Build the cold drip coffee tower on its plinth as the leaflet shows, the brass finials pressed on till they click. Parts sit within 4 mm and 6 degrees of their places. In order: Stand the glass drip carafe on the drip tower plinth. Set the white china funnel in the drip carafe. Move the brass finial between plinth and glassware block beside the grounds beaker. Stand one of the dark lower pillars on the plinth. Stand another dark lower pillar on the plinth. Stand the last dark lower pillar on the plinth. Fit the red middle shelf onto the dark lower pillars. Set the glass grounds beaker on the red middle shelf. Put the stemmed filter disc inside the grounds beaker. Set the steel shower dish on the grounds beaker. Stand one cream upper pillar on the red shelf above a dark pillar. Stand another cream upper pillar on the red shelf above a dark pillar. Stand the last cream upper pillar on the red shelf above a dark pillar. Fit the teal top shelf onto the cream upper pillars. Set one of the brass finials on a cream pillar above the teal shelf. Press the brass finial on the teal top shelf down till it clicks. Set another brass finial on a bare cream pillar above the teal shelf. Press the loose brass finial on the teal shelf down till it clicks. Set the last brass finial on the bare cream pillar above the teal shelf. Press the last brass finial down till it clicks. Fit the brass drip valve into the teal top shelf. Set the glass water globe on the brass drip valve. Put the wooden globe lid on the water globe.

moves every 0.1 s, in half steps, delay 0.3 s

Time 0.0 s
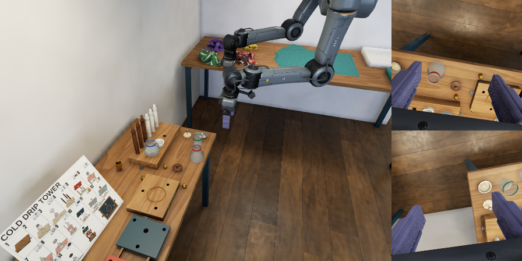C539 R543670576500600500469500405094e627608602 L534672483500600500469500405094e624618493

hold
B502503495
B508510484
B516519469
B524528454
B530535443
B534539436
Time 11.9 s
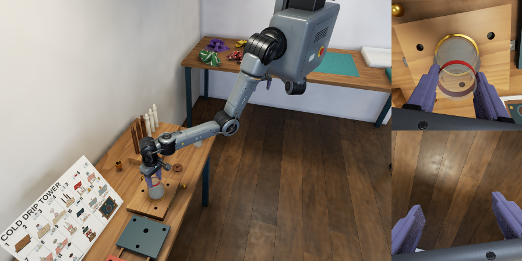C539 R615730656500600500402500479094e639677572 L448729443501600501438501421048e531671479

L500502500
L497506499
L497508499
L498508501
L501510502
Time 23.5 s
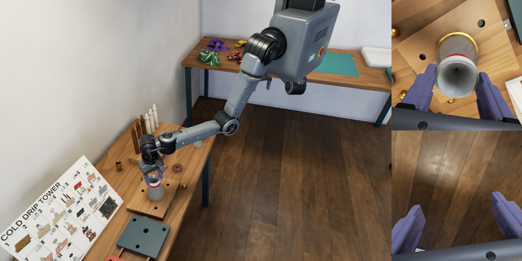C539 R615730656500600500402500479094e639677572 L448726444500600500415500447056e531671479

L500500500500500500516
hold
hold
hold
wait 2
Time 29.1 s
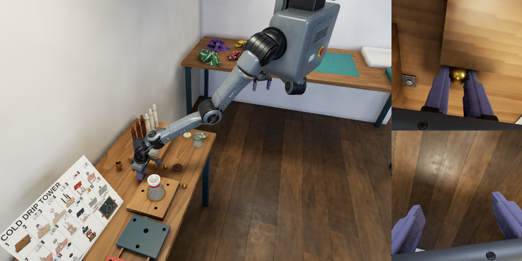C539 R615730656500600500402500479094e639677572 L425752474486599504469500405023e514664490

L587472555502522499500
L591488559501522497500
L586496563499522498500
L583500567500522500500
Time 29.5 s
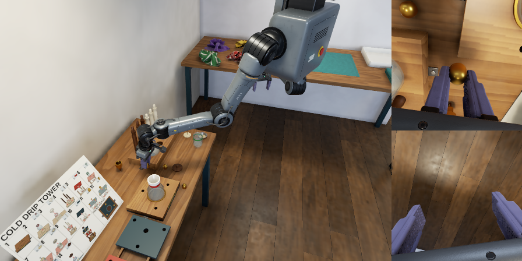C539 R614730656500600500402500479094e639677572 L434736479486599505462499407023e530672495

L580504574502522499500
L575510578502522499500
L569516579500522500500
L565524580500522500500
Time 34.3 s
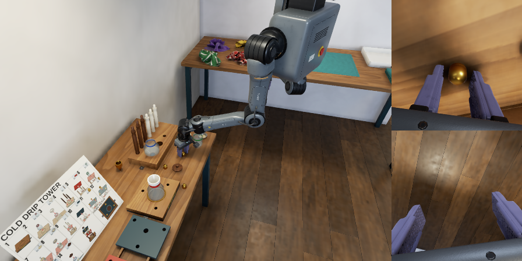C539 R615730656500600500402500479094e639677572 L477758520491599511426500433038e568677501

L503464497
L503474497
hold
hold
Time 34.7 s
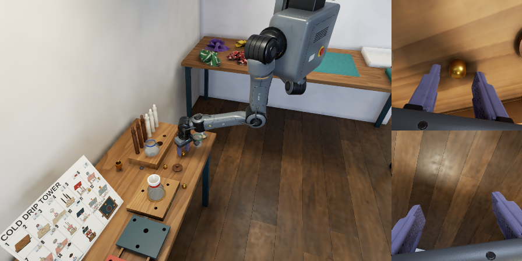C539 R615730656500600500402500479094e639677572 L477754520491599511426500433046e569677500

L498500501
hold
hold
R500498500 L500498500
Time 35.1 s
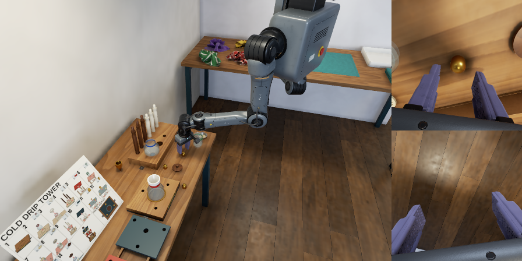C539 R615730656500600500402500479094e639677572 L478750520491599511426500433046e571677500

R500488500e500488500 L500488500e500488500
R500472500e500472500 L500472500e500472500
R500458500e498460501 L500458500e500460500
R500452500e496458500 L500452500e500458500
R500452500e496458500 L500452500e500458500
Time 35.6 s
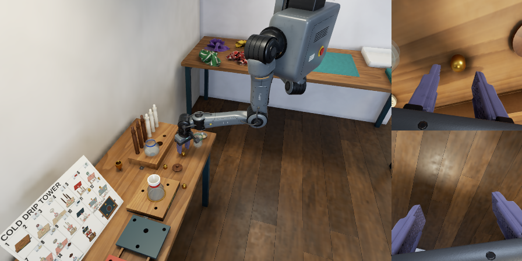C539 R615729656500600500402500479094e639676572 L478749520491599511426500433046e571676500

R500460500e500460500 L500460500e500460500
R500472500e510462503 L500474500e496460501
L500490500
L500498500
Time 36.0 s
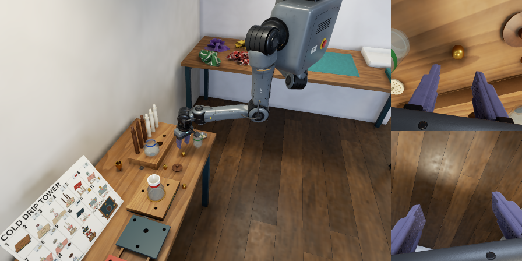C539 R615718656500600500402500479094e638667572 L478738520491599511426500433046e571667500

hold
hold
hold
L484486498
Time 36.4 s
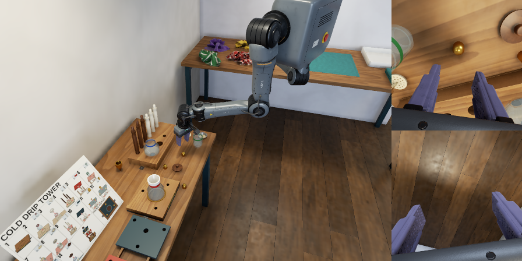C539 R615715656500600500402500480094e639662572 L478735520491599511426500433046e570662500

L464472495500502500500
L442454494497506499500
L430442497497512497500
R500500500 L423436499495514498500
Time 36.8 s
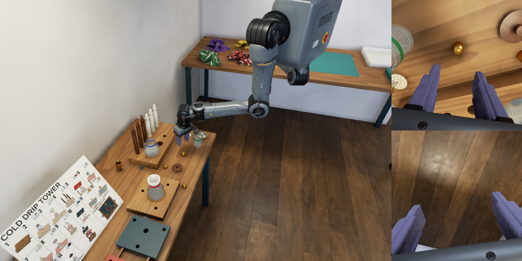C539 R615715656500600500402500479094e639662572 L477734519491599511426500433046e569662500

L423438501494514496500
L423438501494514496500
L421436500495514498500
L420436498497512497500
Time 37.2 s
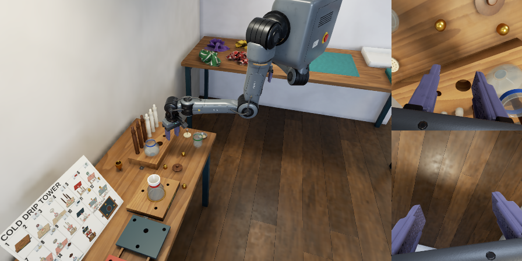C539 R615715656500600500402500479094e639662572 L464724518493599509422500438046e555662499

L421438496497512497500
L420442492495514498500
L417446489495514498500
L413456484495514498500
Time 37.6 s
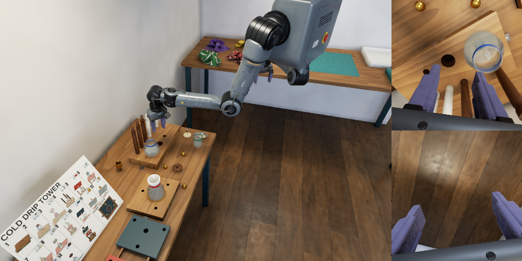C539 R615715656500600500402500479094e639662572 L445708518497600505415500448046e536658500

L412470482496514500500
L429484482497510499500
L450494487497506499500
L474500493
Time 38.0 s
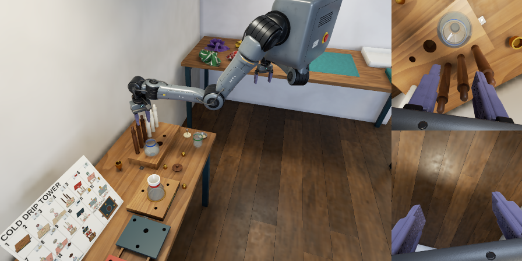C539 R615715656500600500402500479094e639662572 L426696516499600502410500457046e516649501

L493502498500502500500
hold
hold
hold
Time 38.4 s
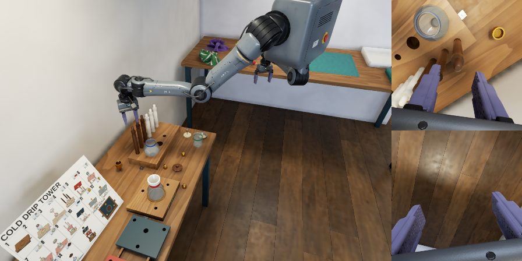C539 R614715656500600500402500479094e639662572 L414694513500600500408500462046e504640500

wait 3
L503500501
hold
L500500500
hold
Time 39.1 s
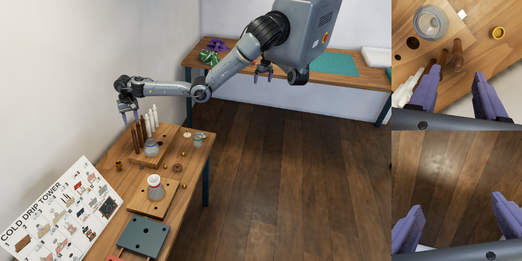C539 R615715656500600500402500479094e639662572 L414694513500600500407500463046e504640500

L497510499
L499530498501500502500
L499548498
L499562498
L497566499
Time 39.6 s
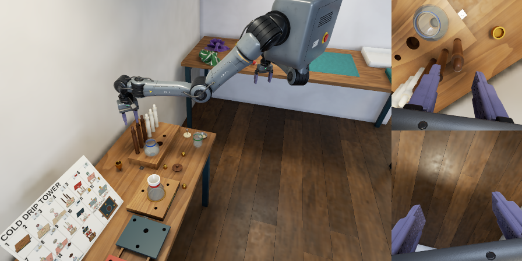C539 R615715656500600500402500479094e639662572 L414695513500600500407500463046e504640500

L500564500
L500554500
L501542502
L498524501
